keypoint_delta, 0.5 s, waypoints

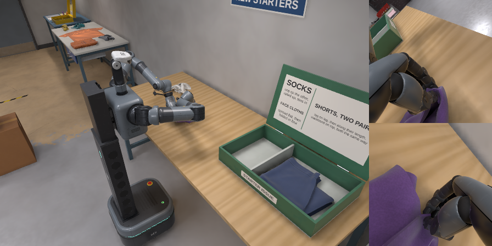R 3 1059 1654, -8 99 -10, 60 12 79, 1, tips 17 41 121, 24 57 124, 6 60 124, -13 56 121. L -154 987 1563, 0 100 1, -43 -1 90, 0, tips 18 -44 122, 25 -59 126, 6 -55 124, -13 -50 121. Base. Camera 1076, -3 56 83, 100 6 0

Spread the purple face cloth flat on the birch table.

R500502500502501502497500495t502518492i499487495m500493497r500498500 L500500500t505466479i498528487m500511494r500500500 B500500500
